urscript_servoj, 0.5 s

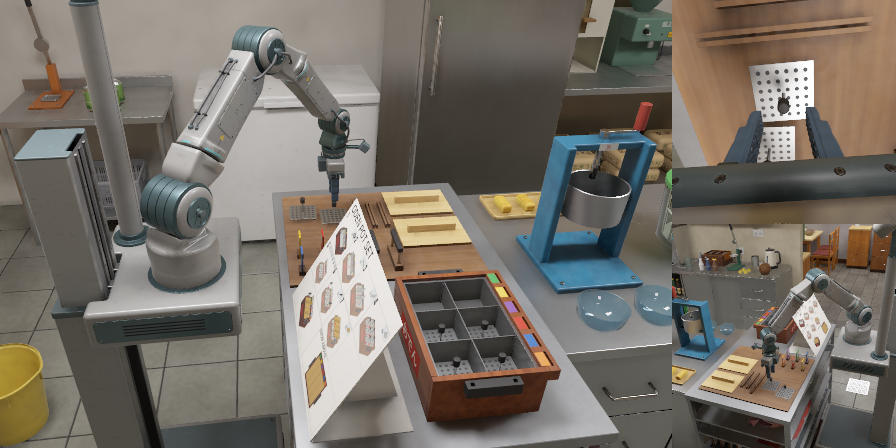R joints -51 44 -6 95 6 41 43, 439 401 95, 1 0 -100, -2 -100 0, 42. Torso joints 605. Base. Camera 228 -1004 859, 13 84 -52, 99 -15 1
servoj([-0.8891, 0.7644, -0.1045, 1.6527, 0.1033, 0.7225, 0.7565])
rq_move(158)
set_torso([0.605])
set_base([0.000, 0.000, 0.0000])

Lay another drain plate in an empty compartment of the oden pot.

servoj([-0.8729, 0.8361, -0.0896, 1.6409, 0.1145, 0.6704, 0.7429])
set_base([0.000, 0.000, -0.0001])
